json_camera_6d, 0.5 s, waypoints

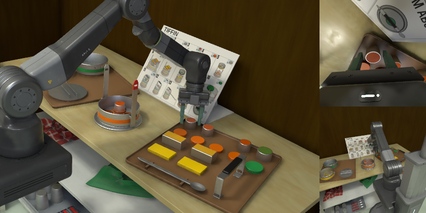R 117 55 1592, -10 95 30, 100 9 4, 56. Base. Camera 1552, 10 -88 -46
{"arm": {"position": [0.117, 0.055, 1.592], "rotation": [-0.012, -0.298, 0.954, 0.995, 0.088, 0.040], "gripper": 0.056}, "base": [0.000, 0.000, 0.000]}

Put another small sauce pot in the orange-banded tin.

{"arm": {"position": [0.117, 0.045, 1.586], "rotation": [-0.013, -0.297, 0.955, 0.995, 0.090, 0.041], "gripper": 0.028}, "base": [0.000, 0.000, 0.000]}
